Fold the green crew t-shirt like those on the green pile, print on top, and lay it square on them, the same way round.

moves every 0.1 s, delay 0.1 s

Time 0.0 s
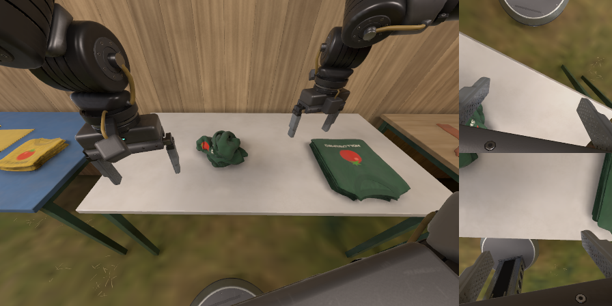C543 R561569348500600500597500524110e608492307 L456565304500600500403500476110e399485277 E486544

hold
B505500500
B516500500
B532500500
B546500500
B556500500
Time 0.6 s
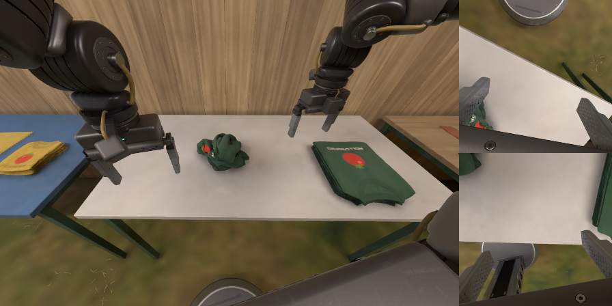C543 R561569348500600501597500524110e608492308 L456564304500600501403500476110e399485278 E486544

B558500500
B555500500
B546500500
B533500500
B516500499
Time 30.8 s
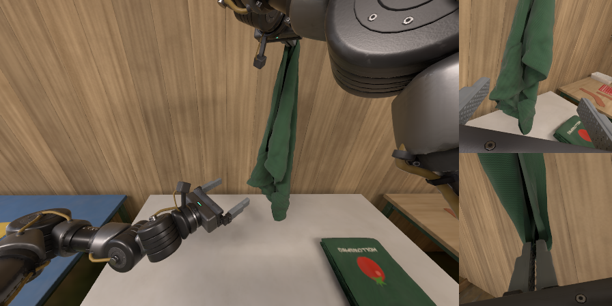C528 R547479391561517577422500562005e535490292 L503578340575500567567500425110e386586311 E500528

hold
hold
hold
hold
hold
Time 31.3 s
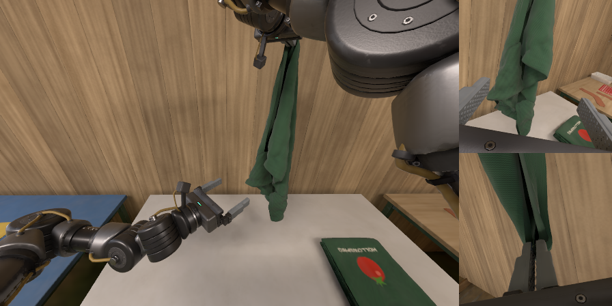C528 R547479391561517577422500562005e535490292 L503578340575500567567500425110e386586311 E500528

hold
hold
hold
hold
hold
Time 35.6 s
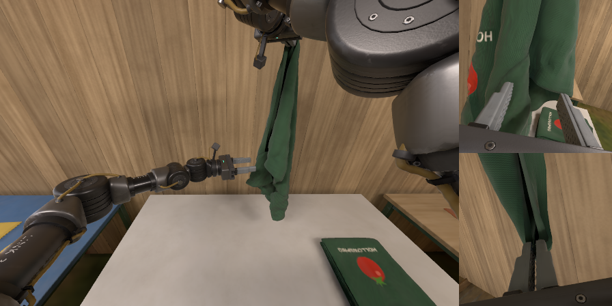C528 R547479391561517577422500562005e535490292 L524580380599500517517500401056e409570324 E500528

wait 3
L506501499500502500500
L513502498500504500500
L523502497500507500500
L528502498500508500500
L532502498500507500500
L530501499
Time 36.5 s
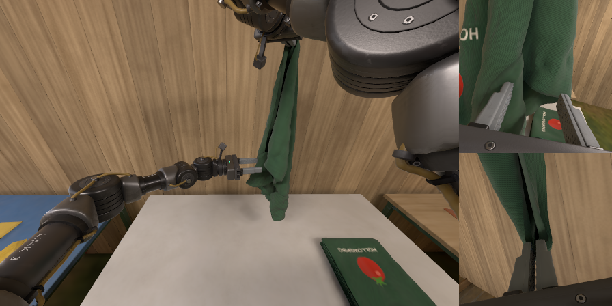C528 R547479391561517577422500562005e535490292 L533581380600500507507500400056e421571327 E500528

L525500499500502500500
L518499499
L509500499
hold
hold
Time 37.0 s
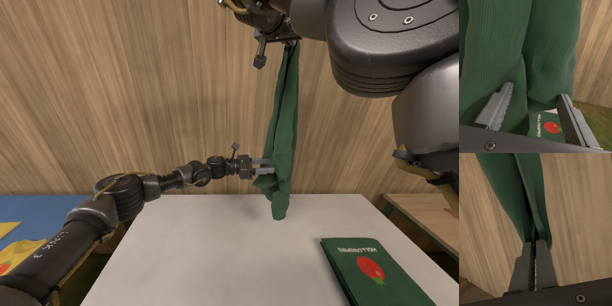C528 R547479391561517577422500562005e535490292 L542581379600500504504500400056e428571327 E500528

L500499500
hold
hold
hold
hold
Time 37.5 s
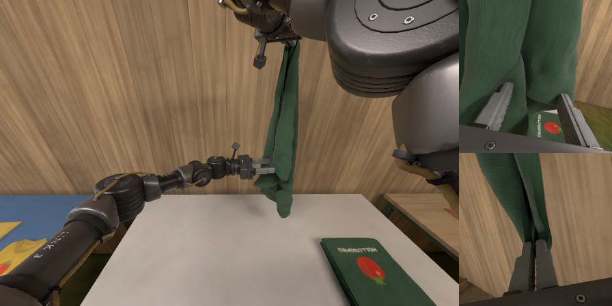C528 R547479391561517577422500562005e535490292 L542581379600500504504500400056e428571327 E500528

hold
hold
hold
hold
hold
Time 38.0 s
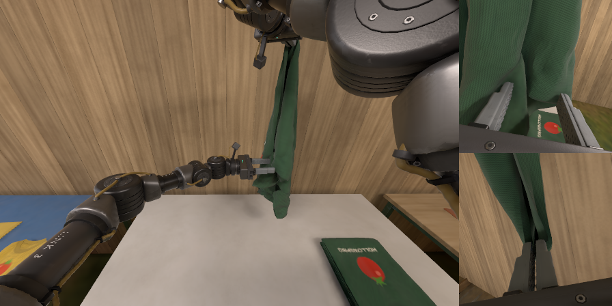C528 R547479391561517577422500562005e535490292 L542581379600500505505500400056e429571327 E500528

hold
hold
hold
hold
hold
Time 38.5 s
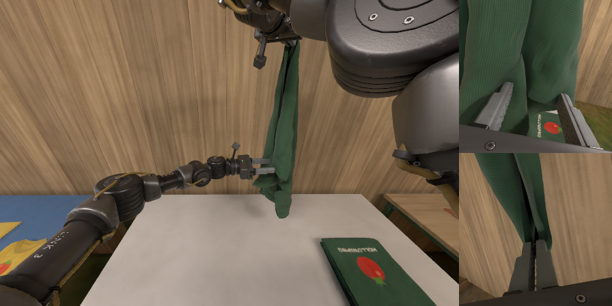C528 R547479391561517577422500562005e535490292 L542581379600500505505500400056e429571327 E500528

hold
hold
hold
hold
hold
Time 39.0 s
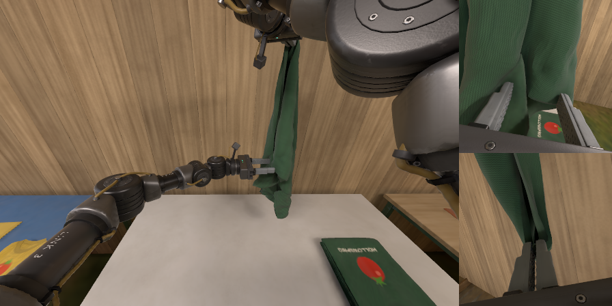C528 R547479391561517577422500562005e535490292 L542581379600500505505500400056e428571327 E500528

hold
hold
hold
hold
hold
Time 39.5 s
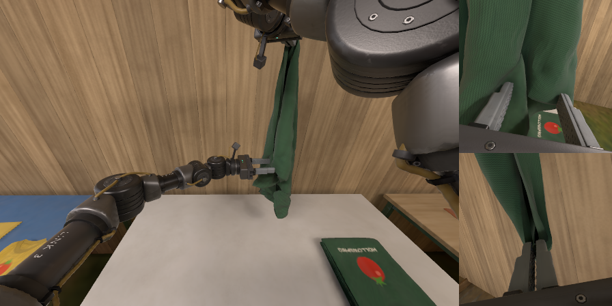C528 R547479391561517577422500562005e535490292 L542581379600500505505500400056e428571327 E500528

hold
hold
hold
L490501497497498499500
L479503495494496497500
L465506493489493495500
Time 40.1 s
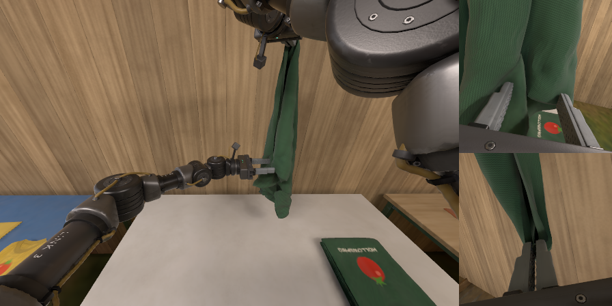C528 R547479391561517577422500562005e535490291 L540582379600499506506497400056e423572327 E500528

L459507491486492493500e453517488
R498499499 L464507491485493491500e461520487
L477506492485495490500
L491505494485498488500
L499505495486501487500
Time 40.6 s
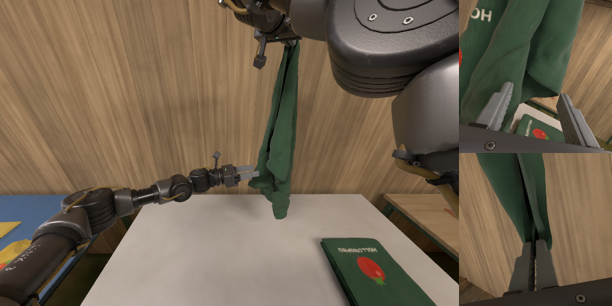C528 R547479391561517577422500562005e536490292 L525585375598489519515472405056e408583321 E500528

L501504495487504485500
L500503495488504485500
L499504495488504485500
L499504495488504485500
L500504495487504485500
